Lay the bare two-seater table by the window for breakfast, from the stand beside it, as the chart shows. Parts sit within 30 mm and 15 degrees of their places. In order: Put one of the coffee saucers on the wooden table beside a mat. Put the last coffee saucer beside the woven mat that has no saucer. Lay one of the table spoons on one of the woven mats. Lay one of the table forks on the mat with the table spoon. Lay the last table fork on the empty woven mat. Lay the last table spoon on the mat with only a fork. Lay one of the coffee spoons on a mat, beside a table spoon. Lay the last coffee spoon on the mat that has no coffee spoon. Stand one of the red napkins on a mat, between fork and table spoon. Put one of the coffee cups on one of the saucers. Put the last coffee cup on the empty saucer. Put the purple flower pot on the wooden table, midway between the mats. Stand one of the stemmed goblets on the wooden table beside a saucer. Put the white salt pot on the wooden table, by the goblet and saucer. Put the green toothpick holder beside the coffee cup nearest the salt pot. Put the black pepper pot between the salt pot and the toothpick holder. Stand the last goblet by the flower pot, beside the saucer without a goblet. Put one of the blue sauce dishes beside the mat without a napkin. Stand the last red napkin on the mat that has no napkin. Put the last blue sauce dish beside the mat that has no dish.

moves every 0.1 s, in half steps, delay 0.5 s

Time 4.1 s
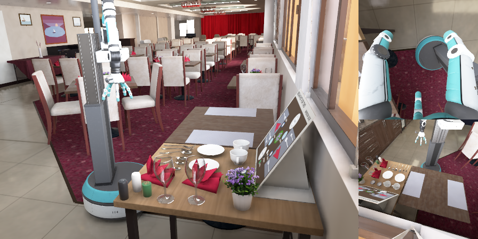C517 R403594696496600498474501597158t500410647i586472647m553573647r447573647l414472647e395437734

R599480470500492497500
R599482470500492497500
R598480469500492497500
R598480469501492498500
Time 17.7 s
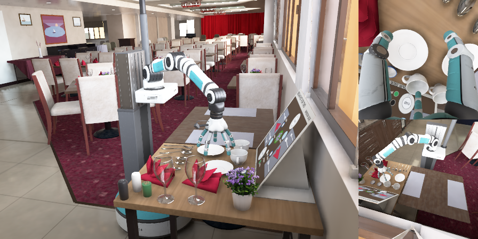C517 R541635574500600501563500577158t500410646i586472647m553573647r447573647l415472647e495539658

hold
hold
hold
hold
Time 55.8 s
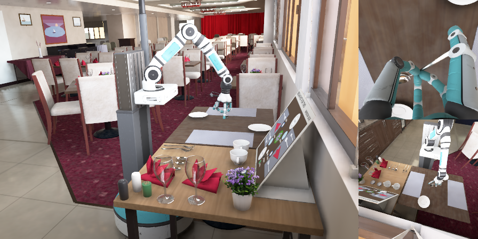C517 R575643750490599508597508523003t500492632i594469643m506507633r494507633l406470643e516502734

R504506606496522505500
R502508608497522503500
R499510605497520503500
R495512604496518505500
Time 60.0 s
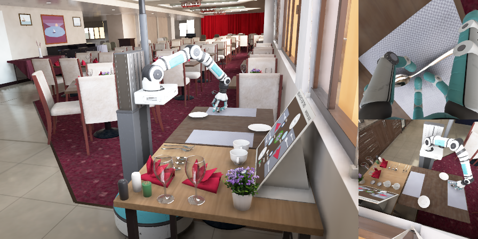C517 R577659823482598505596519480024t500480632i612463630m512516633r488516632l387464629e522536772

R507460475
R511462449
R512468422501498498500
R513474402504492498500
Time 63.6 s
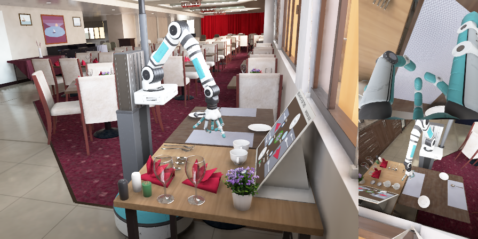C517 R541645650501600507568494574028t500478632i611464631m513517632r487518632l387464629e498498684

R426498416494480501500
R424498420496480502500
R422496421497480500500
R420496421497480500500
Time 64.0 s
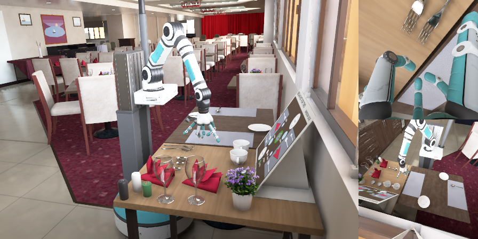C517 R527645631502600505556495583028t500478632i611464631m513517632r487518632l387464629e490499675

R417496425496482502500
R417496427496484502500
R418496430496486502500
R418498436497490500500
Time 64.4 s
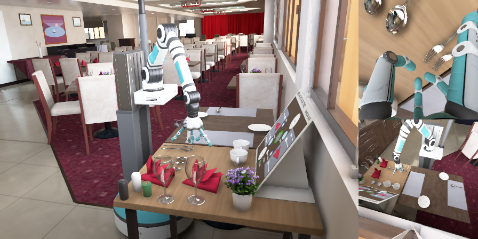C517 R513645615501600503544497590028t500478632i611464631m513517632r487518632l387464629e484501668

R428496446499494502500
R442496460
R465498477
R485498490
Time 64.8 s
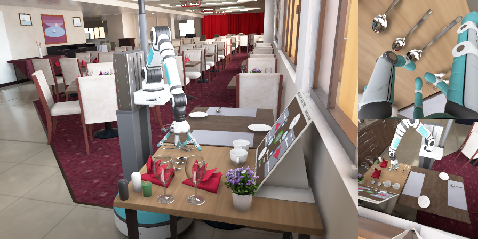C517 R495644598501600501532499595028t500478632i611464631m513517632r487518632l387464629e475504661

R497498500
hold
hold
hold
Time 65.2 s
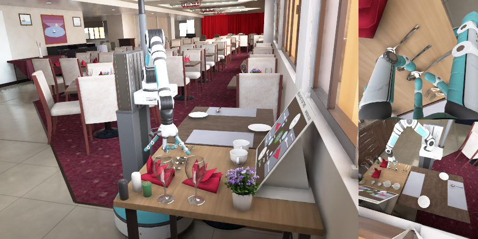C517 R481644587500600501528499596028t500478632i611464631m513517632r487518632l387464629e468507656

hold
R502498504
hold
hold
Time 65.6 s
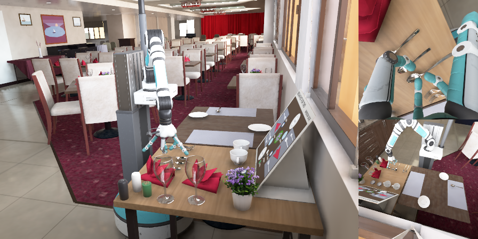C517 R480644586500600501528499596028t500478632i611464631m513517632r487518632l387464629e467508655

hold
B499504500
B498514500
B496528500
R501496508 B494541500
B493551500
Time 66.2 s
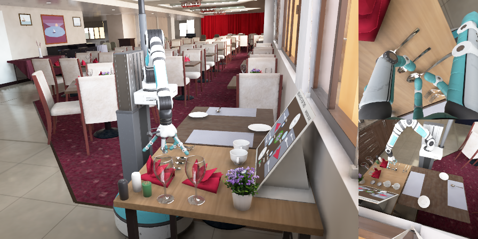C517 R480644586500600501528499596028t500478632i611464631m513517632r487518632l387464629e467508655

B492556500
B492557500
B492554500
B493547500
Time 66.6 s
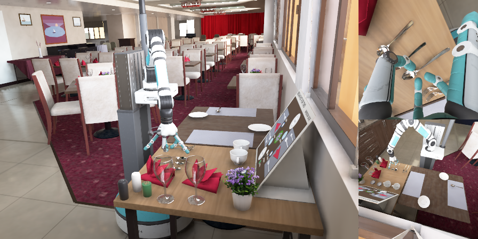C517 R482644597500600501528499596028t500478632i611464631m513517632r487518632l387464629e469507667

B495536500
B497522500
hold
hold
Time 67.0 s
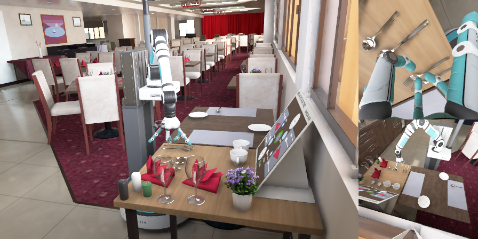C517 R485644622500600501528500596028t500478632i611464631m513517632r487518632l387464629e472508690

hold
hold
hold
hold
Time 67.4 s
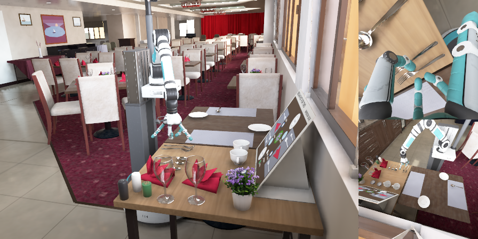C517 R487644633500600500528500596028t500478632i611464631m513517632r487518632l387464629e473508701

hold
hold
R503518500
R507540498
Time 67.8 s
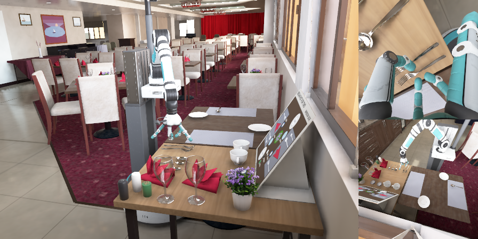C517 R486644632500600501528499596028t500478632i611464631m513517632r487518632l387464629e473508701

R507556498498498499500
R504558498
R500548500
R500534503
R500516503
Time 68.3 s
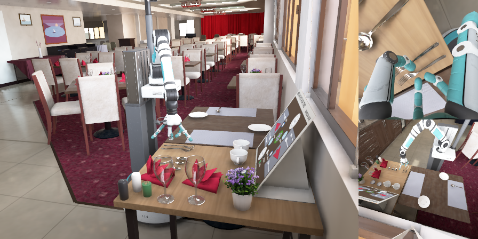C517 R487646632500600501528499596028t500478632i611464631m513517632r487518632l387464629e474509700

R499504502
hold
hold
hold
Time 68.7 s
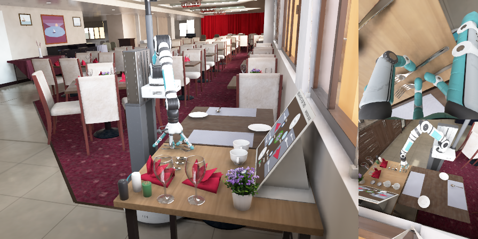C517 R488659631500600500527500596028t500478632i611464631m513517632r487518632l387464629e475518694

Rt500504500m498498500r502497500
Rt500505500m497496500r502496500
Rt500505500r502496500
Rt500505500m497496500r503496500
Rt500505500m497496500r503496500
Rt500505500m497496500r503496500
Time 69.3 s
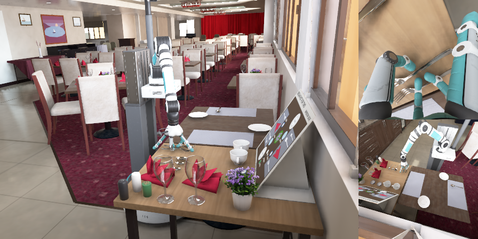C517 R488660631500600500527500596028t500478632i611464631m513517632r487518632l387464629e475518694

Rt500505500m497496500r503496500
Rt500505500m497496500r503496500
Rt500505500m497496500r503496500
Rt500500499m500500499r503496500
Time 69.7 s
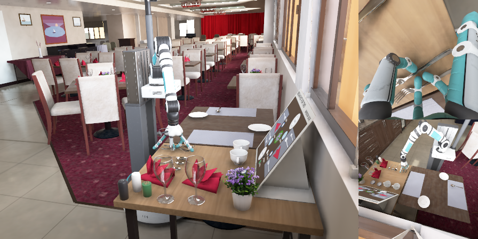C517 R488660631500600500527500596018t500484632i611464631m510514632r490514632l387464629e475518694

Rt500502498i501500499m499498498r501499498l501500501
Rt500504496i499500501m498496496r502498496l504501503
Rt500507495i496501504m496495495r503497495l506502505
Ri493502505l506502505
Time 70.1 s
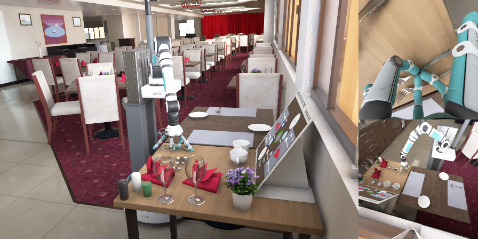C517 R488660631500600500527500596007t500489633i611464631m507510634r493509633l387464629e475518694

Ri493502506l506502505
Ri494502505m497494496l506502505
Ri494502504l506502505
Rl506502504
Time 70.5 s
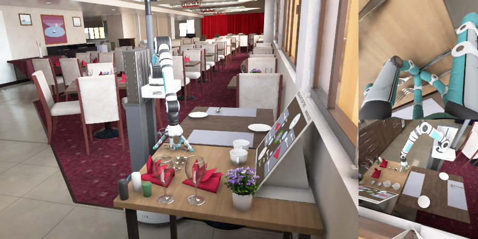C517 R488660631500600500527500596006t500490633i610464632m507510633r493508633l391465632e475518694

Rl506502504
R500488503i495502503l506502504
R500472503i494502504l506502504
R499456502
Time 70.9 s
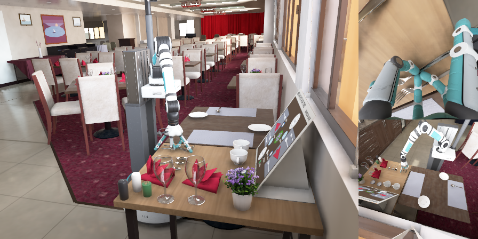C517 R488660631500600500527500596006t500490633i602467639m506510633r493508633l397467637e475518694

R499450502
R499460502
R499480502m498493496
hold
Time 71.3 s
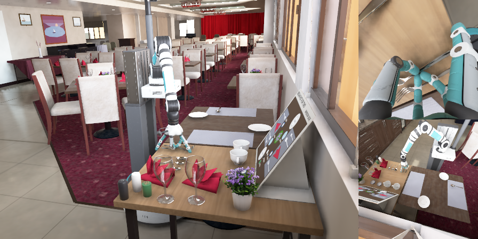C517 R488659631500600500527500596006t500490633i597468641m506510633r493508633l403469641e475518694

hold
hold
R500498503
hold
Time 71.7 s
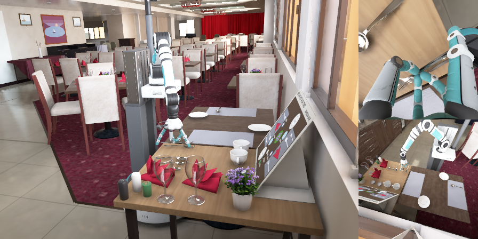C517 R488650631500600500527500596006t500490633i593470644m506510633r493508633l407470644e474512698

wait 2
R503478505
R510458513500502500500
R525446533500504500500
R539448553500508500500
R554456570500514500500
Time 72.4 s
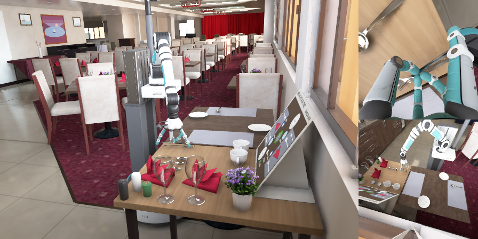C517 R488650631500600500527500596006t500490633i593470644m507510633r493508633l407470644e474512698

R562468579500518500500t500505496m499492495l499500499
R567480583500520500500
R567488586502522501500
R567494586503524500500l502500501
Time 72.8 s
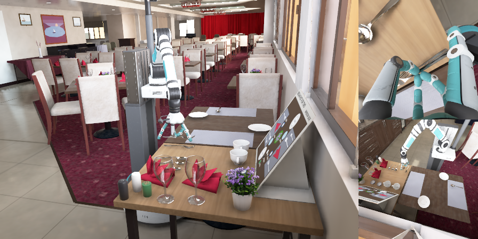C517 R492642636500600500530500596006t500490633i593470644m507510633r493508633l407470644e475506703

R565498584501524498500
R565500584500522500500
R567504586500522500500
R567504586501524498500
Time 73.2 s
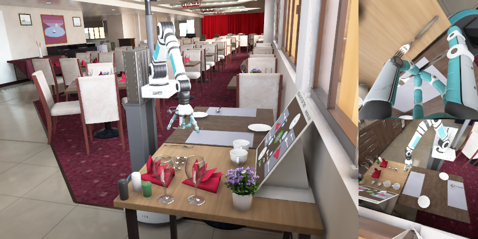C517 R506636653500600499543501590006t500490633i593470644m507510633r494508633l406470643e480497714

R565506584501524498500
R567504583501522498500
R565504584501522498500
R567504583501524498500
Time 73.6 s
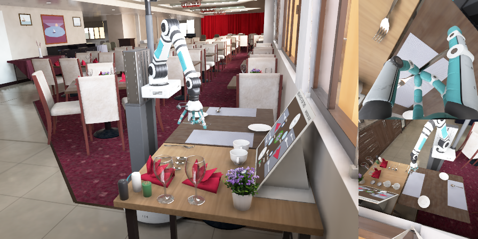C517 R520636671499600499558501582006t500490633i593470644m507510633r494508633l408470644e487493723

R567506583501524498500
R567506583501522498500
R565506584501522498500
R565506584501524498500
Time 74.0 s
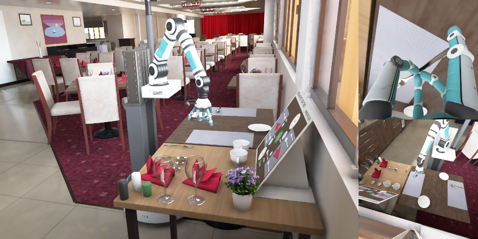C517 R537638692499600500573501569006t500490633i593470644m507510633r494508633l408470644e496491733

R567506583501524498500
R567504583500522500500
R567504583500522500500
R567506583501524498500
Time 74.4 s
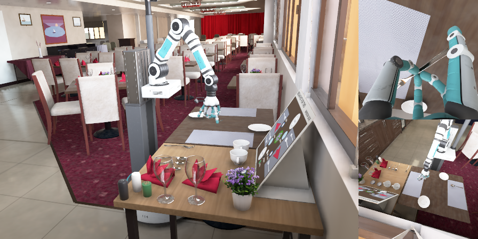C517 R550639708499600500582501557006t500490633i593470644m507510633r494508633l408470644e502492738

R565506582501524498500
R565506582501522498500
R567504583501522498500
R567504583501524498500
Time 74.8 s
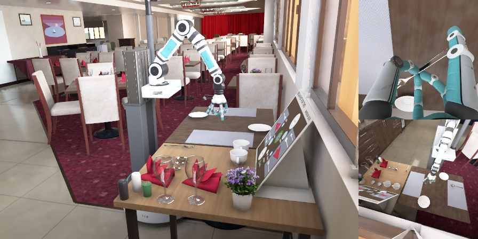C517 R567641728499600499592501539006t500490633i593470644m507510633r494508633l408470644e512495749

R568506581501524498500
R565506582501522498500
R565504582501522498500t500507495m499493497
R565504582501522498500
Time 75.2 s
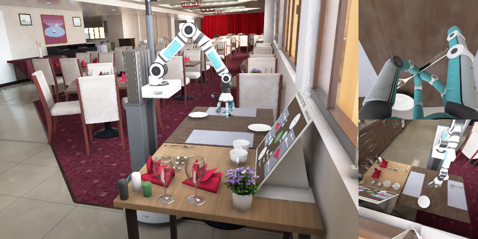C517 R580643744499600500597501525006t500489633i593470644m507510633r494508633l408470644e518498755

R565506582501524498500
R565506582501524498500
R565506582501522498500
R565508582501522498500
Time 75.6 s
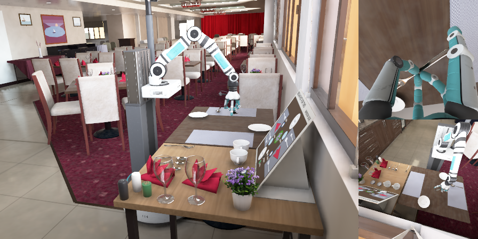C517 R597644765499600500600501505006t500490633i593470644m507510633r494508633l408470644e528507766

R565510582500522497500
R565512582500520497500
R564514580501516498500
R559518574501512498500
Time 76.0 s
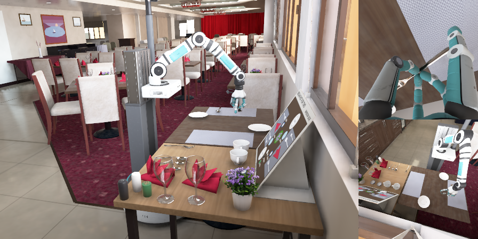C517 R610646781499600500599501489006t500490633i593470644m507509633r494508633l408470644e533514773

R552522563501508498500
R539528547
R525532533
R511530514
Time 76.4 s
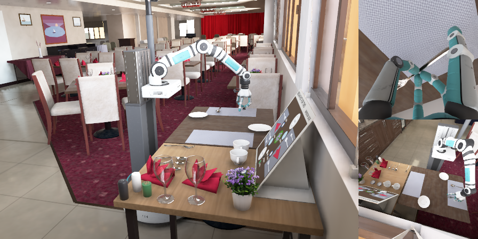C517 R626649801499600500596501473006t500490633i593470644m507509634r494508633l408470644e541532784

R502526504
R498514499
hold
hold
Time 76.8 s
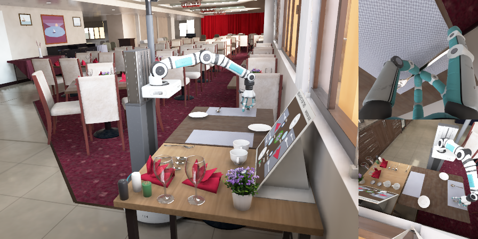C517 R635655811499600500595501469006t500490633i593470644m507509634r494508633l408470644e545547789

Rt500505496m499495497r502497497
Rt500502499m500498499r501499499
Rt500499500m500501500r500501500
Rr499501500
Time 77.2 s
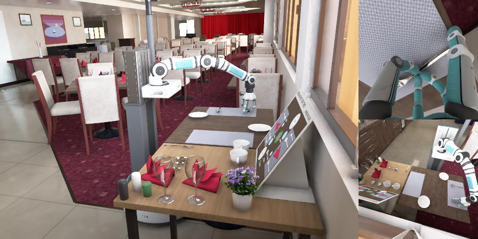C517 R636659813500600500595500469006t500490633i593470644m507509634r494508633l408470644e546555790

Rt500498500m501501500
Rt500498500m501501500r499501500
Rt500496500m502503500r498503500
Rt500493500i504499497m503505500r496506500l495499497
Rt500493499i513496491m503506499r495507499l489497493
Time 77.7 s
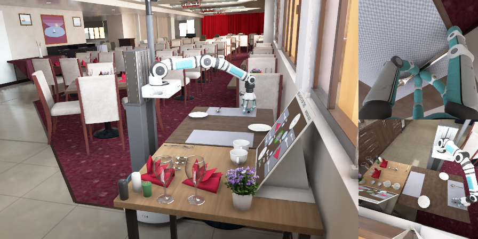C517 R636659813500600500595500469007t500489633i593470644m508510634r494509633l408470644e546555790

Ri514496490m502504499l480494486
Ri513496490r498502500l484495488
Ri509497492l490497491
Ri506498495
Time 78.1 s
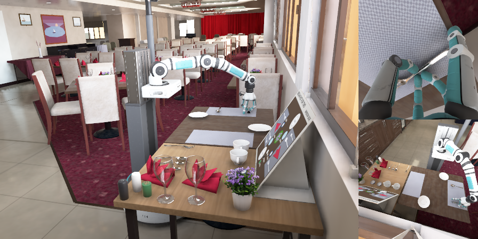C517 R636659813500600500595500469012t500486633i593470644m509512634r492511633l408470644e546555790

Rl496499496
Rl496499496
Rl496499496
hold
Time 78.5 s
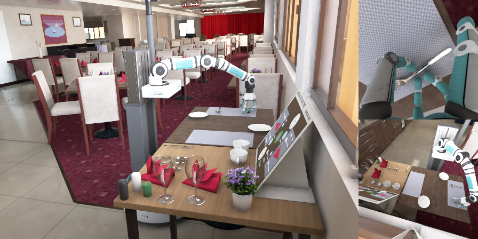C517 R636660813500600500595500469024t500480632i609465632m511516633r488516632l390464632e546555790

hold
Ri500500499
hold
R495496496
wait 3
R494482498t500498500m501501500r500501500
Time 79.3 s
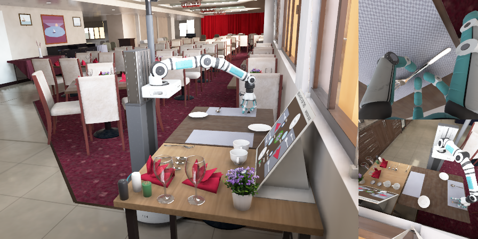C517 R636659813500600500595500469024t500480632i612464630m512516633r488516633l391465633e546554790

R491464492r499502500
R479456475
R461462456500502500500m501501500
R445470434500508500500
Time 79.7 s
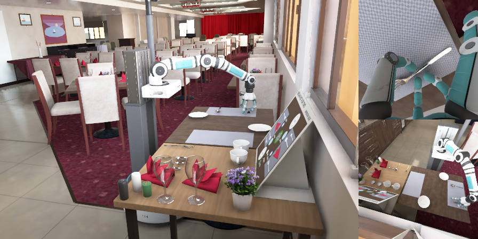C517 R636659812500600500595500469024t500480632i612464629m512516633r488516633l391465633e546554789

R434476423500514500500
R429482416499518502500
R429486416499522502500
R429490416499524502500
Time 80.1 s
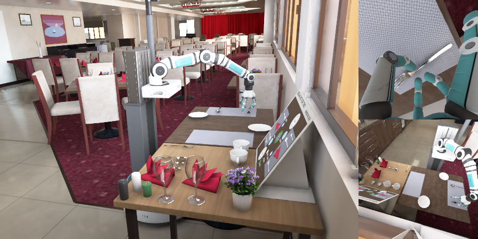C517 R633653809500600500595500469028t500478632i612464629m512517633r487518633l391465633e545546788

R429490416500524500500
R429492416500522500500
R429494416499524502500
R428496418499524502500
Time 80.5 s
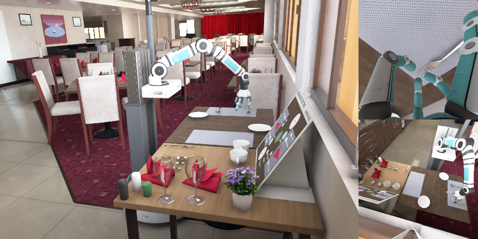C517 R619649792500600500591500459028t500478632i612464629m513518633r487518633l391465633e539526781

R429496416500524500500
R429496416500524500500
R429496416499524502500
R429496416499524502500
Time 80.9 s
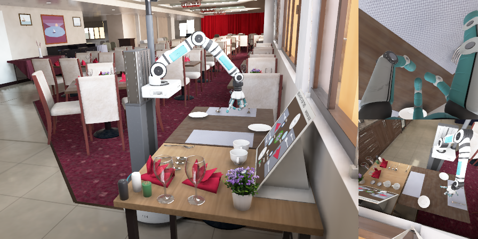C517 R604647774501600500582499443028t500478632i612464629m513518633r487518633l391465633e532513772

R429496416500524500500
R429496416500524500500
R429496416499522502500
R429498416499522502500
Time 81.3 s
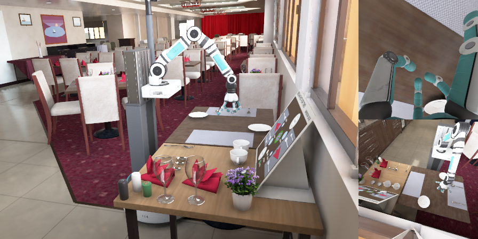C517 R589647756501600500570500429028t500478632i612464629m513518633r487518633l391465633e526505763

R429498416500524500500
R426496416499524502500
R429496416499524502500
R431496417499524502500
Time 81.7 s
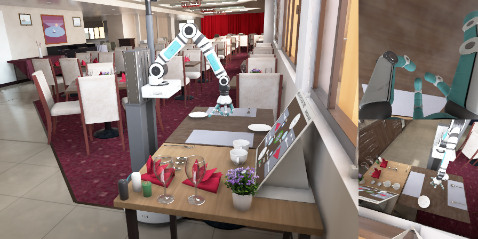C517 R572646736500600500555500416028t500478632i612464629m513518633r487518633l391465633e517499751

R429496416499524502500
R429496416500524500500
R428498418500524500500
R429498416497524500500
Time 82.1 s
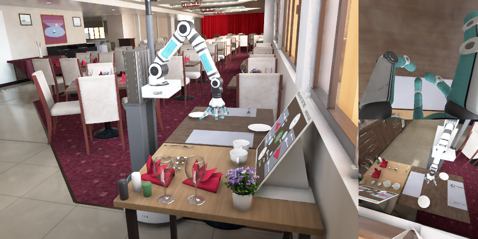C517 R556646718500600500539500408028t500478632i612464629m513518633r487518633l391465633e510496742

R431496417497524500500
R431496417499524502500
R431496417499524502500
R431498417499524502500
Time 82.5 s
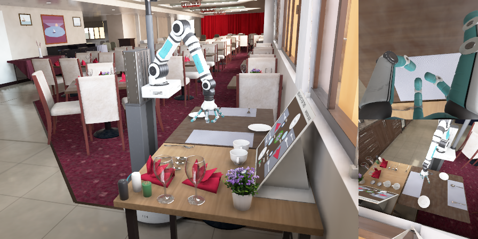C517 R543646702500600501524501403028t500478632i612464629m513518633r487518633l391465633e504495735

R429496416499524502500
R428496418499524502500
R429496419499522502500
R429498419499522502500
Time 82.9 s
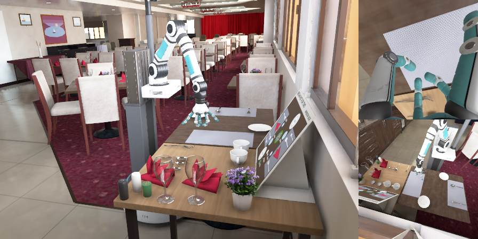C517 R526645681500600500503500400028t500478632i612464629m513518633r487518633l391465633e494495723

R431498420497522500500
R434496423498516499500
R439496429500510500500
R450496441499506502500
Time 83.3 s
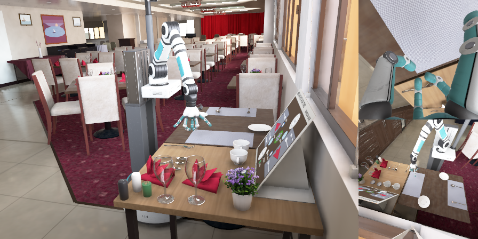C517 R513645665500600500487500401028t500478632i612464629m513518633r487518633l391465633e488497717

R464498458
R481498479
hold
hold
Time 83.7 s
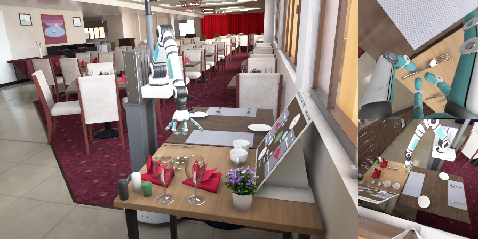C517 R496644646501600501473501404028t500478632i612464629m513518633r487518633l391465633e478502707

hold
hold
hold
hold
